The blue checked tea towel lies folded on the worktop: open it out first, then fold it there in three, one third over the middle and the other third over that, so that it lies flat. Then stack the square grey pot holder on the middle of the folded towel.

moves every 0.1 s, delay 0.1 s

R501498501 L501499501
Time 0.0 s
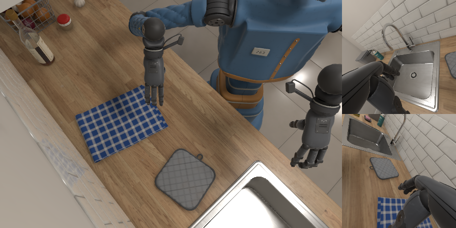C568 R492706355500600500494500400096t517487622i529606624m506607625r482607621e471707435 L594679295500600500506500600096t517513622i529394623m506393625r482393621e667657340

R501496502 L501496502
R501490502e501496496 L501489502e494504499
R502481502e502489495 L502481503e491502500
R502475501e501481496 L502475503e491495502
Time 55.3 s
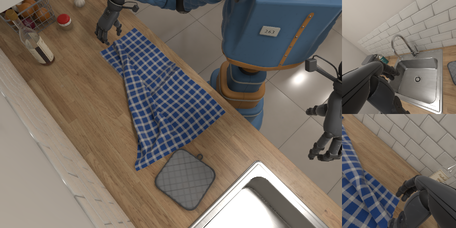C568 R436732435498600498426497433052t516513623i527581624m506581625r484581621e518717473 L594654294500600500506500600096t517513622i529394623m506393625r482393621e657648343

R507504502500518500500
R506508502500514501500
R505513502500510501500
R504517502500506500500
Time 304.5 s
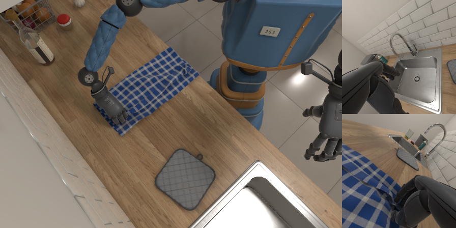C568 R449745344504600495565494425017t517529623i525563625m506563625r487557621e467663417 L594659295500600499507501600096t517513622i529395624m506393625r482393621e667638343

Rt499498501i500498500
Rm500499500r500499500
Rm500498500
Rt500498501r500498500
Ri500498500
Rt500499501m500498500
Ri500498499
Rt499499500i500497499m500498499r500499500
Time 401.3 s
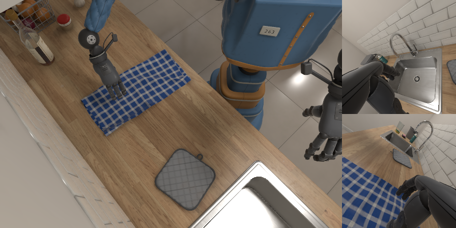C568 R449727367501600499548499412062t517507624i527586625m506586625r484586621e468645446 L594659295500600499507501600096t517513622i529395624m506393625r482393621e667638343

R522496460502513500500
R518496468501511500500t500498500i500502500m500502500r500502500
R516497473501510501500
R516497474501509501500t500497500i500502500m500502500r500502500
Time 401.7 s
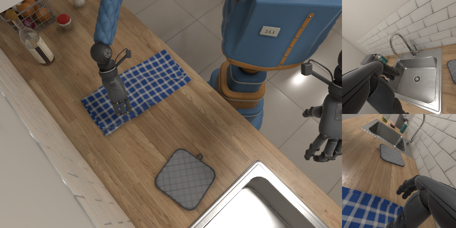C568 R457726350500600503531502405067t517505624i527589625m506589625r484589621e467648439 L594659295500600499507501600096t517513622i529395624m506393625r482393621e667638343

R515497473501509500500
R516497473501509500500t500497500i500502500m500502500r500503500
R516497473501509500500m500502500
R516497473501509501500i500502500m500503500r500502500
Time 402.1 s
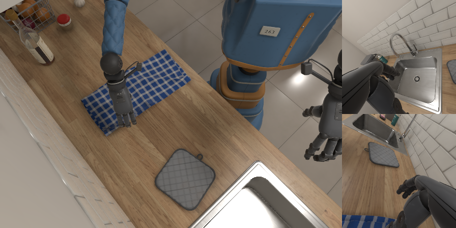C568 R463725338500600505517505402072t517502624i528591625m506591625r483591621e466653432 L594659295500600499507501600096t517513622i529395624m506393625r482393621e667638343

R516497473501509501500t500499500m500502500
R516498474501509500500t500498500i500502500m500502500r500502500
R516499474502509500500
R517499472502510501500i500502500e506516470
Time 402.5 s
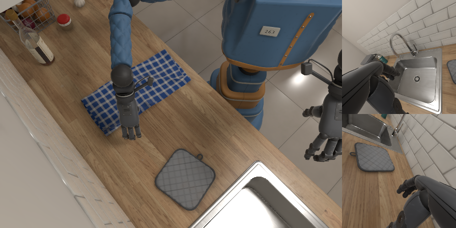C568 R470725326501600507504507400077t516500624i528593625m506594625r483593622e466660423 L594659295500600499507501600096t517513622i529395624m506393625r482393621e667638343

R522500465502512501500m500501500
R527501458502514500500
R530503455502514499500
R530503455502514499500
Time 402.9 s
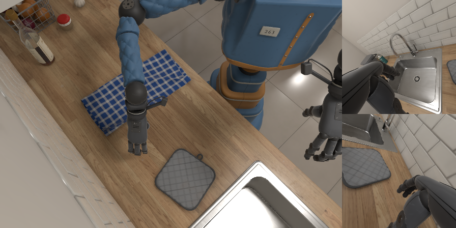C568 R479726310502599510486511402080t516499624i528595625m506595625r483595622e471669407 L594659295500600499507501600096t517513622i529395624m506393625r482393621e667638343

R530504456503515499500
R530505457503515499500
R530505457503514500500
R530505458502514500500
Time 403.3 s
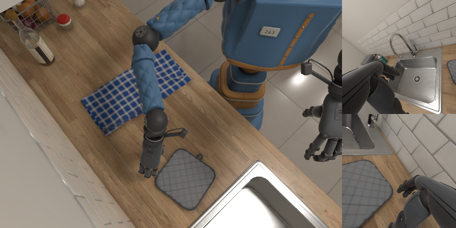C568 R492728290507599514465516408080t516499624i528595625m506595625r483595622e484675384 L594659295500600499507501600096t517513622i529395624m506393625r482393621e667638343

R528505462502513500500
R524505466502511500500
R519504473501509500500
R514502481501507500500
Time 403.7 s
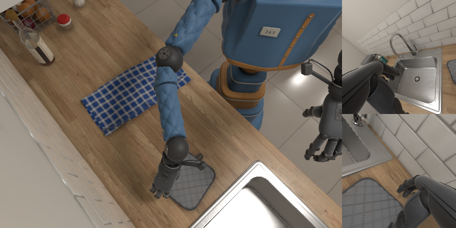C568 R503731273511598517448520417080t516499624i528595625m506595625r483595622e505675364 L594659295500600499507501600096t517513622i529395624m506393625r482393621e667638343

R508501490500504500500
hold
hold
R500498503
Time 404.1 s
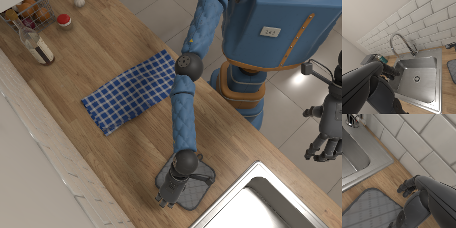C568 R507732267512598517442521421080t516499624i528595625m506595625r483595622e517672357 L594659295500600499507501600096t517513622i529395624m506393625r482393621e667638343

hold
hold
hold
R502498503
hold
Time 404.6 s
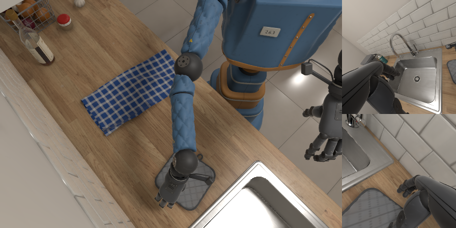C568 R507732266512598517443521421080t516499624i528595625m506595625r483595622e517672357 L594659295500600499507501600096t517513622i529395624m506393625r482393621e667638343

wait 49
R501499503
R501508503
R501517503
R502523503
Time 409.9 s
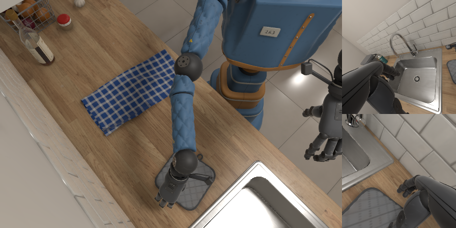C568 R507734267512598517443521421080t516499624i528595625m506595625r483595622e518673357 L594659295500600499507501600096t517513622i529395624m506393625r482393621e667638343

R503522503
R506513506
R509502512e477510511
R508499517e469509515
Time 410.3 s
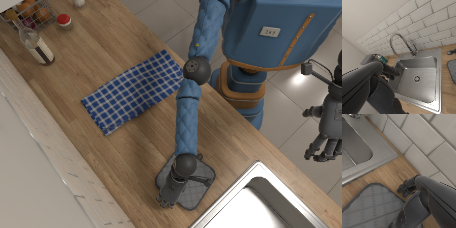C568 R508743267512598517443521421080t516499624i528595625m506595625r483595622e523676356 L594659295500600499507501600096t517513622i529395624m506393625r482393621e667638343

R509499518
R514499520
R517498522
R517498523
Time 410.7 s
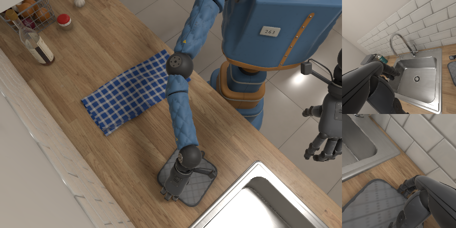C568 R512743274512598516442520421080t516499624i528595625m506595625r483595622e509680364 L594659295500600499507501600096t517513622i529395624m506393625r482393621e667638343

R517498523
R517498524
R517498523
R517498522
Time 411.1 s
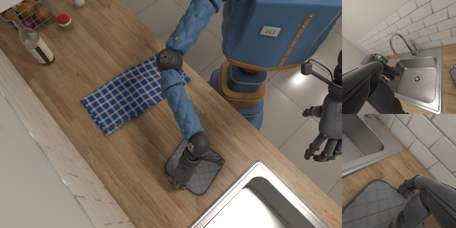C568 R519743284512598516442520421080t516499624i528595625m506595625r483595622e501682370 L594659295500600499507501600096t517513622i529395624m506393625r482393621e667638343

R517499523
R517499523
R516498523e493500506
R517498523
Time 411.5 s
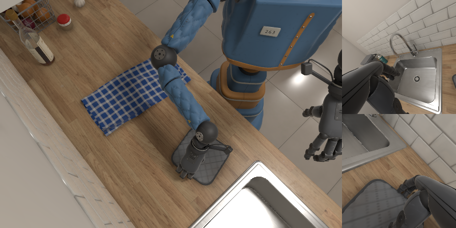C568 R526743293512598516442520421080t516499624i528595625m506595625r483595622e496684375 L594659295500600499507501600096t517513622i529395624m506393625r482393621e667638343

R516498522
R517499522
R517499523
R517499523
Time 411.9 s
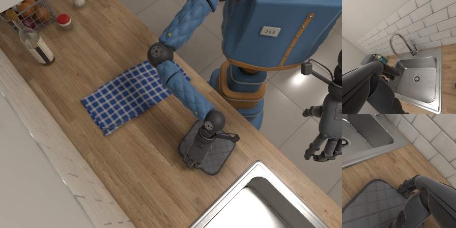C568 R533743302512598516442520421080t516499624i528595625m506595625r483595622e493685378 L594659295500600499507501600096t517513622i529395624m506393625r482393621e667638343

R516498522
R516498522
R517499523
R517499523
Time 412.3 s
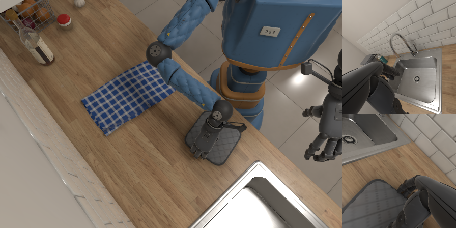C568 R540743312512598516443520421080t516499624i528595625m506595625r483595622e492687380 L594659295500600499507501600096t517513622i529395624m506393625r482393621e667638343

R517499523
R517499522e501502500
R517498522
R516498522
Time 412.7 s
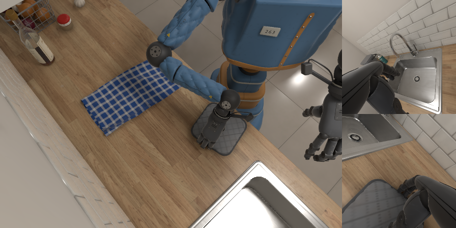C568 R547743322512598516443520421080t516499624i528595625m506595625r483595622e492689381 L594659295500600499507501600096t517513622i529395624m506393625r482393621e667638343

R517499523
R517499523
R516499523
R516499522
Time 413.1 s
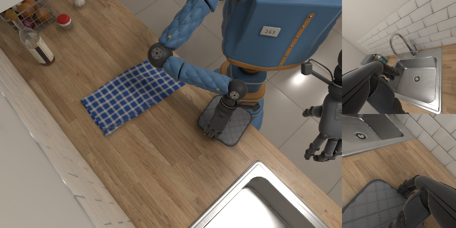C568 R554743331512598516443520421080t516499624i528595625m506595625r483595622e493691382 L594659295500600499507501600096t517513622i529395624m506393625r482393621e667638343

R515495520
R510483513497500502500
R505474505495500504500e504492490
R502473501495500504500e503488488
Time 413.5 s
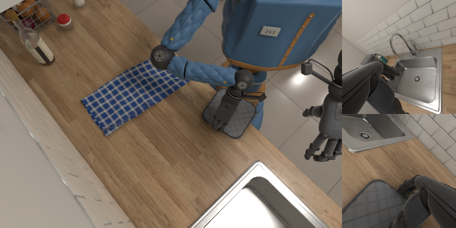C568 R559740339511598514442518420080t516499624i528595625m506595625r483595622e496693381 L594659295500600499507501600096t517513622i529395624m506393625r482393621e667638343

R501478501496500504500e501488489
R500488501e501492494
Re500497498
hold
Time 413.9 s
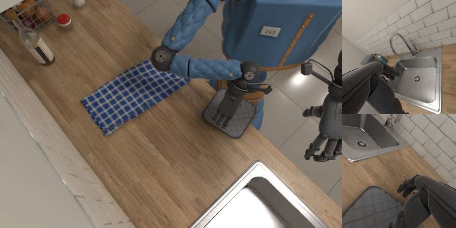C568 R559732339506599508442510419080t516499624i528595625m506595625r483595622e496689377 L594659295500600499507501600096t517513622i529395624m506393625r482393621e667638343

hold
hold
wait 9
R501497501 L501497502
R501492501499500500500e504507507 L501491502e495504499
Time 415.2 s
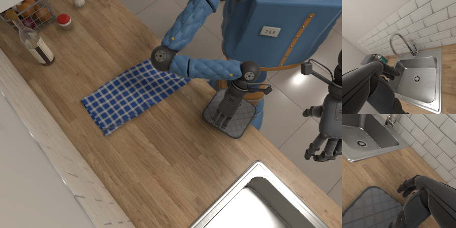C568 R559732339506599509442511420080t516499624i528595625m506595625r483595622e496689377 L594659295500600499507501600096t517513622i529395624m506393625r482393621e667638343

R501483501e508509513 L501483502e491503500
R501477502e510504514 L501477502e490498501
R501473501e509496509 L501473502e489493502
R501474501e506488505 L502475501e490491502
